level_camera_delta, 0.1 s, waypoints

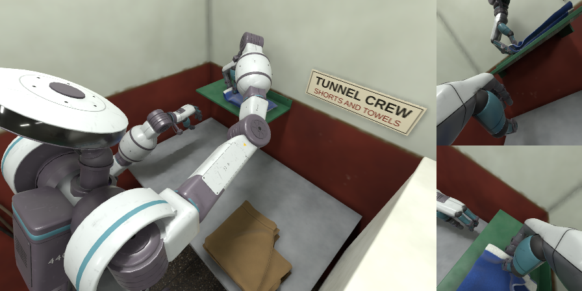R 74 558 1053, 10 99 -12, -66 16 73, 1, tips 23 40 154, 32 63 155, 6 60 154. L -119 712 980, 30 84 45, -47 54 -70, 38, tips 21 -29 154, 30 -87 155, 6 -87 154. Base. Camera 952, 0 67 74, 100 0 0

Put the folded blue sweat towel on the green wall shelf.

R487500513499500499499t501532488i496480492m500492496 L500500500500500500500t501501499i500500500m500500500 B500500500
